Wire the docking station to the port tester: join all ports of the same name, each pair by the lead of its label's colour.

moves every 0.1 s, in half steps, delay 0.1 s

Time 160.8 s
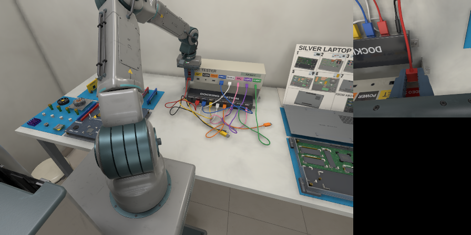C540 R512609460506598517405500531019e459513389

R504502512500498500500
R504502512500500500500
R502502513498500501500
R504502512
R503502510
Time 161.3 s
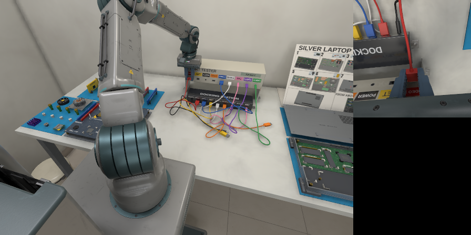C540 R512609460504599513405500530019e460515390

R502502509
hold
hold
R502502506
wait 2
R503502508
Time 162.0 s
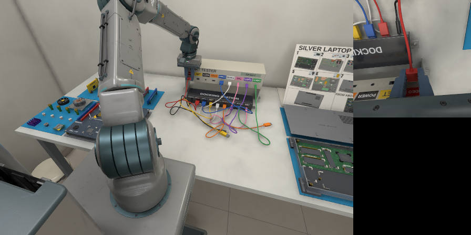C540 R512609460504599513405500530019e460514389

hold
R502502506
R502504506
hold
R500502507
hold
R500500507
hold
R502500506
R504498505
R505500506
hold
R506500505
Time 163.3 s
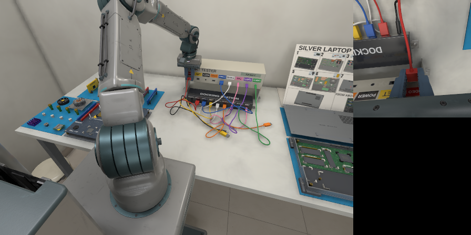C540 R512609460504599513405500530019e460514389

R506502505
R504504505
hold
R505504504
R504506505
R502506506
R499506506
hold
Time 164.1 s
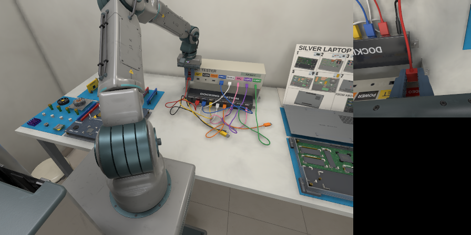C540 R512609460504599514405500530019e460514389

hold
R498504507
hold
R498502507
hold
R496500508
R496498508
R499496508
hold
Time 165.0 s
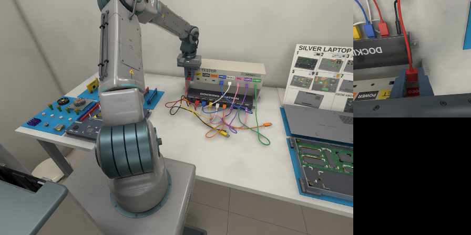C540 R512609460504599513405500531019e460514389

hold
R500494507
R502494506
R503494508
R505494506
R505494506
R506496505
R508496507
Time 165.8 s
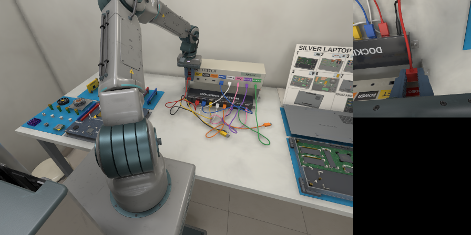C540 R512609460504599513405500531019e460514390

R509498506
R511500504
hold
R510502503
R510504503
R511506504
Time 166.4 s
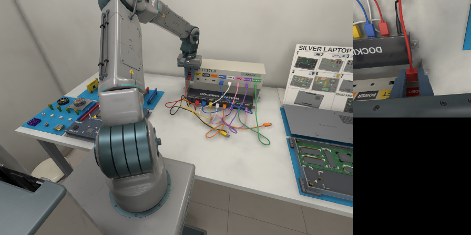C540 R512609460504599514404499529019e461514389

R510508503
hold
R508510504
R505508504
R504506505
R502506506500500500500
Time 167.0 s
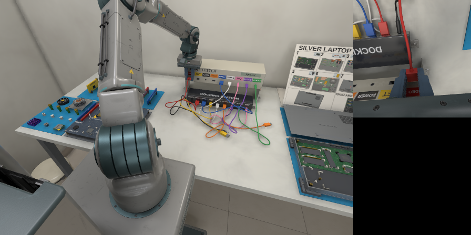C540 R512609460504599514404499529019e461514389

R503504508
R502504509501498502500
R503504510
R501502502500500500500 B500500500
hold
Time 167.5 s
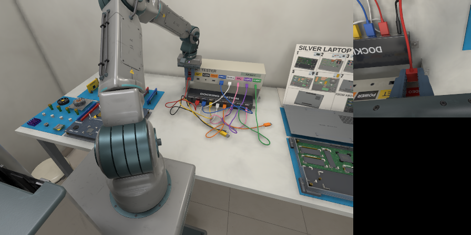C540 R512609460503599514404499529019e461514389

hold
hold
hold
R504502505502502499500
R504502509506502498500
R506504515510500497500
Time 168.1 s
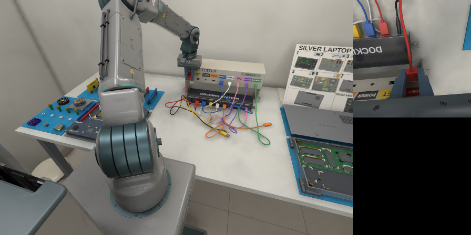C540 R512609460504599514404499529019e461514389

R507504520514500495500
R508504524515500496500
R510504530516502495500
R511504532514502495500
hold
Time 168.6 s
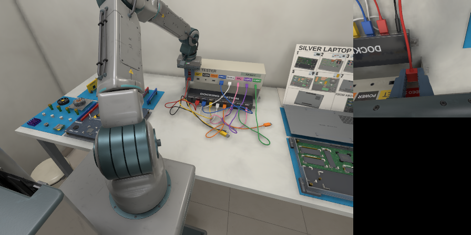C540 R512609460505598520404499529019e461512388

hold
R510502530510500497500
R511504534516500495500
R512504536522500493500
R512504536
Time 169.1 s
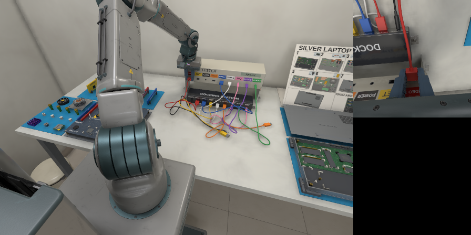C540 R512610461507597525404499529020e461511387

hold
hold
hold
hold
R507502520514502495500
R505504514518502494500
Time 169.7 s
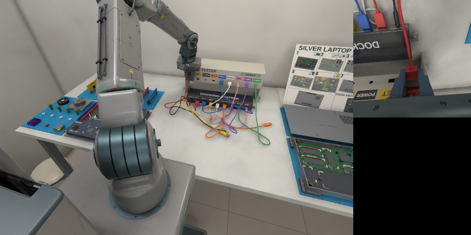C540 R512610462508596528404499529019e461510386

R504506509522502493500
R504506509522500493500
hold
R505502506506500498500
R505502506502502499500
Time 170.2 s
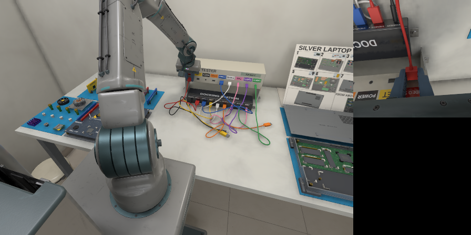C540 R512611462512590542404499529019e464504382

hold
hold
R504502509
R505502514
R508502517
R509502521
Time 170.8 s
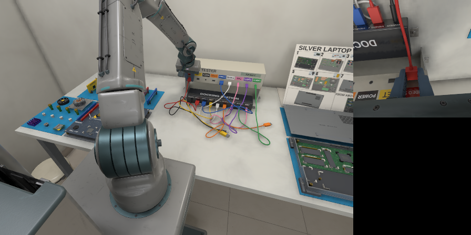C540 R512611462512590542404499529019e464505382

R509502526
R511502527
R509502526
hold
hold
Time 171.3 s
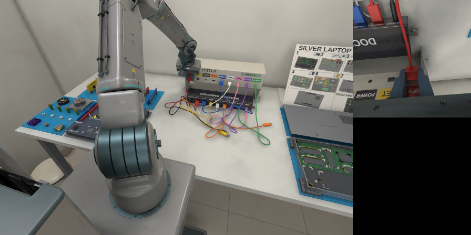C540 R512611463512591541404499529019e464506383

R504502509
R502502499
R499502496
hold
R500502497
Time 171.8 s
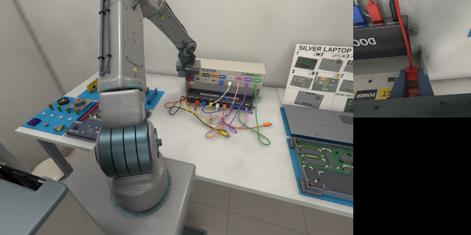C540 R512611463512590543404499529019e465504382

hold
hold
R502502499500500500510
R502502499500500500507
hold
R500494500
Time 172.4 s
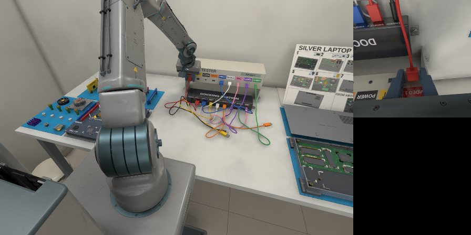C540 R513611463512589543404499529026e465504381

R498484497e485498496
R499472488500502500503e480488487
R503462450498512501500
R512460410496526501500
R531476386496548501500
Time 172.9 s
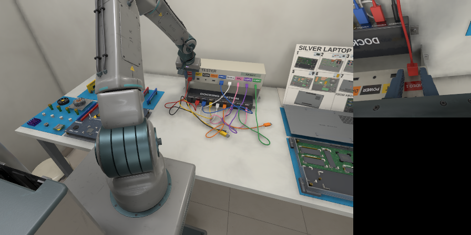C540 R513606459513590542405499532029e462501378

R547502389494566502500
R556518405494578505500
R557522417494582505500e433546534
R552518420495584506500e434558542
R547518419495582506500
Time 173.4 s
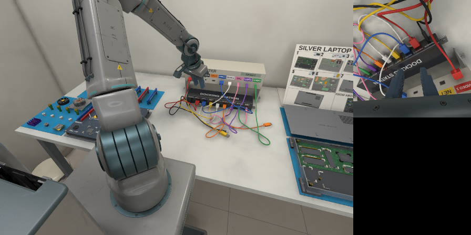C540 R523606434529592526436499577029e450500375

R542518416496582505500
R539518413498582507500
R537518409499582508500
R539518405500582507500e505548539
R538522401500580507500e517546540
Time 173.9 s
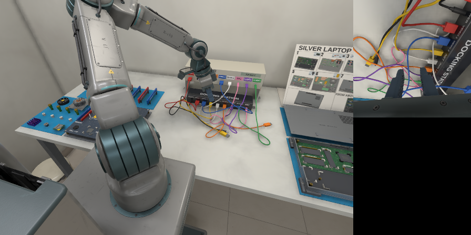C540 R534610412533594500503499600029e442513384

R535526398500580507500e533540537
R537538397503576508500e552536539
R536552405504568505500
R523562437502548503500
R510560470501526502500
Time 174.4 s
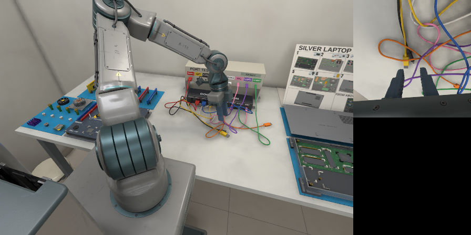C540 R543618387521596483564500576029e451524394

R501538492501510502500
R500516497
R500502500500500500500
hold
hold
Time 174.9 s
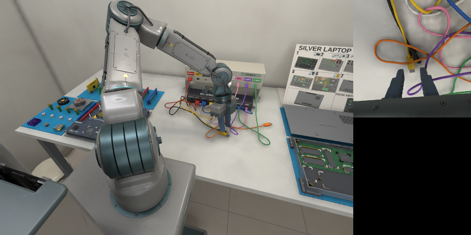C540 R544627383517597481574500568029e457528397

R509508488499494498491
R517520477499490498500
R516532478500492500500
R512536489500496500500
R502528496
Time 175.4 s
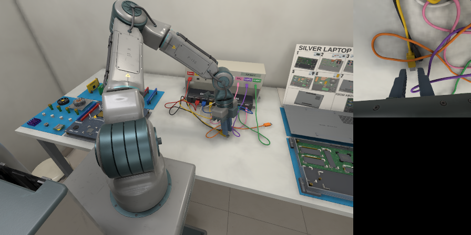C540 R546630380519597482570500571020e460528398

R500518500
R492508506e491510504
R485504514e481510502
R480502520e476508501
R482502519
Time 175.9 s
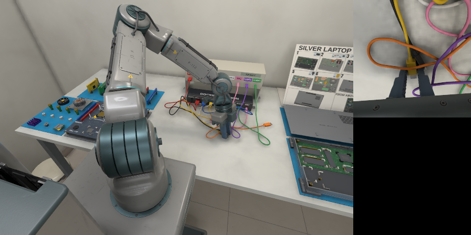C540 R546635381519596482570500572020e461531399

R488502511
hold
hold
R500502500500500500490
R500502500500500500490
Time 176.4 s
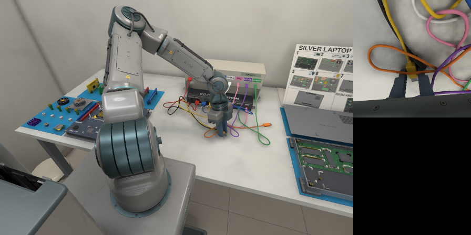C540 R543635383519596482570500572020e458532399

R501502502500500500491
R501502502501500502493
R501502502500500500493
R501502502500500500493
hold
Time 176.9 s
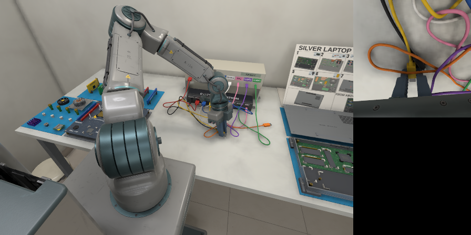C540 R543635383519597482570500572014e458531399

hold
R501498502500500500510
R501494502500500500507
R500492500
hold
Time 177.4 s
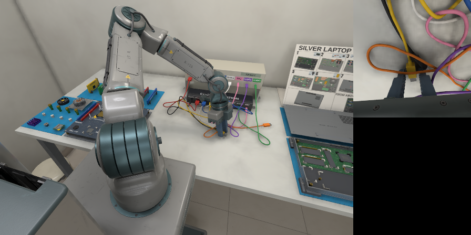C540 R543635384519596481570500572024e458531399

R492500506
R487502512
R487506512
R494508505
hold
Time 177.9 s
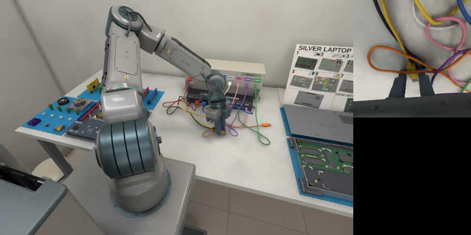C540 R541634385519596481570500572021e455531399

R500504500
hold
R501502502500500500490
R501502502500500500490
R501502502500500500493
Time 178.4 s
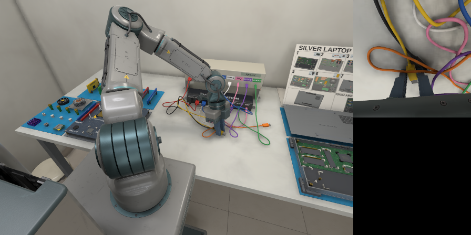C540 R541635385519596481570500572014e455532399

R501502502500500500493
R500502500500500500493
hold
hold
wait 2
R504498489
